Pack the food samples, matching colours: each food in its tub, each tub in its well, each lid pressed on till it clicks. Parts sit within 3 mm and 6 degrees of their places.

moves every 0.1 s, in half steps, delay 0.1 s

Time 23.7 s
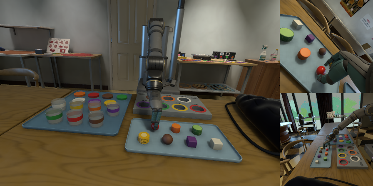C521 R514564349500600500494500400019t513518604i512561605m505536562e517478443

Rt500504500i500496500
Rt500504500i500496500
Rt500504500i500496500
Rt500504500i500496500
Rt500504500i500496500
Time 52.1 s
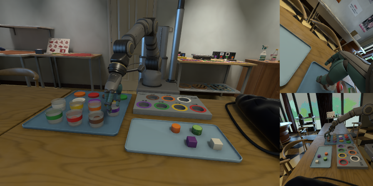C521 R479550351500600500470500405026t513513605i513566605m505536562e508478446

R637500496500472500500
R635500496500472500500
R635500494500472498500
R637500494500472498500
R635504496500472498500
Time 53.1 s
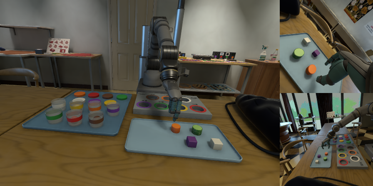C521 R529554348500600500505500400026t513513605i513566605m505536562e521476446

R520532500
R506518499500498498500
hold
hold
hold
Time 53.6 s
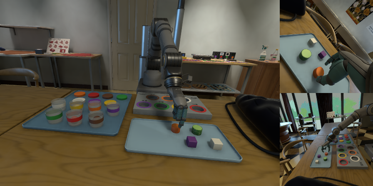C521 R533560348500600500508500400026t513513605i513566605m505536562e522478444

hold
hold
hold
R498500502
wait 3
R498512498
R498522498
R498528498
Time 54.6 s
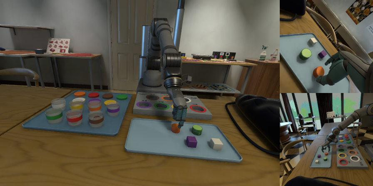C521 R533561348501600500508500400026t513513605i513566605m505536562e522478443

R498524500
R500516500
hold
hold
hold
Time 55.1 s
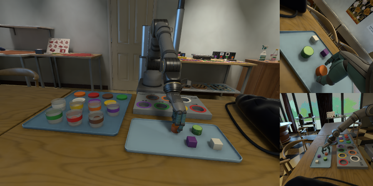C521 R533564348501600500508500400026t513513605i513566605m505536562e522479442

hold
Rt500506500i500495500
hold
Rt500506500
Rt500505500i500496500
Rt500504500i500496500
Rt500504500i500496500
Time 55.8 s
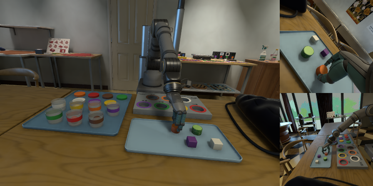C521 R533564348501600500508500400016t513520605i513561605m505536562e522479442

Rt500503499i500497499
Rt500507498i501494498m500500498
Rt500509498i501491498m500500497
hold
R498494500m500500497
R498484500t501509498m500500497
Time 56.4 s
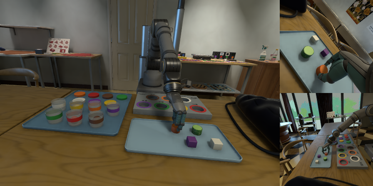C521 R533564348501600500508500400014t513521604i513559605m505536559e522479442

R491466503500502500500
R481444507500504500500m500500497
R455430514500510500500
R425426523500516500500
R399434533500522500500m500500498
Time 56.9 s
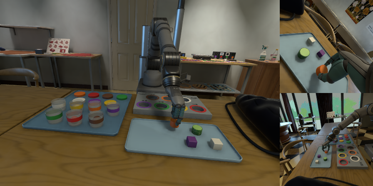C521 R530557348500600500506500400014t513521604i513559605m505536555e521477445

R379448537500528500500
R369464541502530500500
R362478542502532500500m500501499
R362488544502532500500
R360494544500532502500
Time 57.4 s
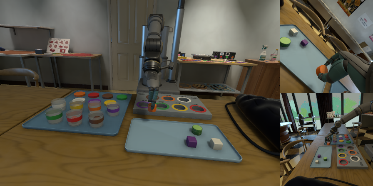C521 R508548356501600500488500401014t513521604i513559605m505537553e517471454

R360498544500532500500
R360498544500532500500
R360500544500532500500
R362500544500532500500
R364500545502532502500
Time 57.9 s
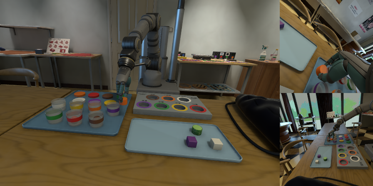C521 R481547365501600500467500406015t513521604i513559605m505537553e513470458

R369502541502530502500
R383508538500528502500
R403516531500522500500
R431522522500516500500
R459524513
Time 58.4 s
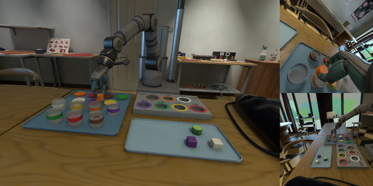C521 R457548373500600500449500414015t513521604i513559605m505537553e508471458

R479520506
hold
hold
hold
hold
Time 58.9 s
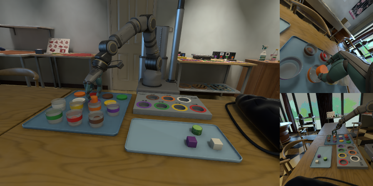C521 R452552375500600500446500416015t513521604i513559605m505537553e505473456

R500510498
R500520498
R502526498
R500522500
R500514500
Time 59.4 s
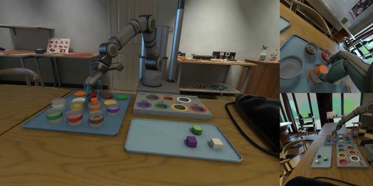C521 R452554375500600500446500416015t513521604i513559605m505537553e505473455

R500506500
hold
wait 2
Rt499492500i499505500
hold
Rt499492500i498505500
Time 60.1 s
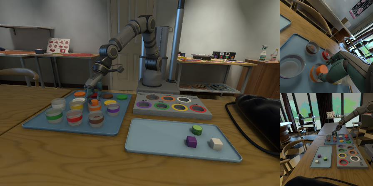C521 R452556375500600500446500416016t513520604i513560605m505537553e505473455

Rt499492500i500505501
Rt499493500i502505500
Ri502504500
Ri502503500
Rt500499500i502503500
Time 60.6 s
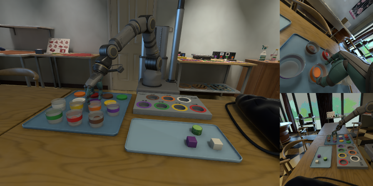C521 R452556375500600500446500416031t511509604i513568605m505537553e505473455

hold
Ri502502500
Ri502501500
Ri502500500
Ri502500500
hold
R500498500t502503500i496497500m500499510
R502488498t502505500i495495500
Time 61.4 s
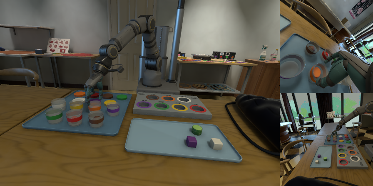C521 R452556375500600500446500416034t511508604i517571605m505537553e505473455

R509476496m500500508
R531470483500496500500t501504500i499495500
R558470472500492500500t500504500i500496500
R589478457500486500500t500501500i500498500
R609486448500482500500t500505499i500494499m500500499
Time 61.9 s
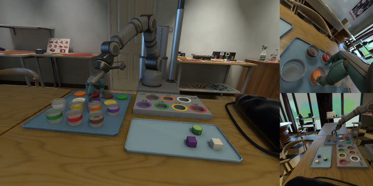C521 R456552373500600500447500415025t513513604i513564605m505537562e507472456

R620494442500480500500t500499500i500499500m500500499
R627498440500480500500t500504500i500495500
R629500440500480500500t500500501i500502500m500500501
R629500438500480500500t500501500m500500501
R629498438500480500500
